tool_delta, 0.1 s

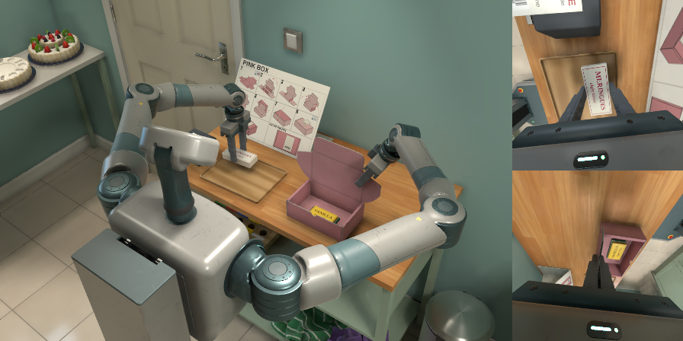R 277 1146 1287, -37 88 28, -62 -1 -79, 3. L -130 1245 1585, 0 100 0, 54 0 84, 54. Base. Camera 1301, -3 64 77, 100 5 0

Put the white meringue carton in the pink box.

R500500500500500500497 L461476459500500501496 B500500500
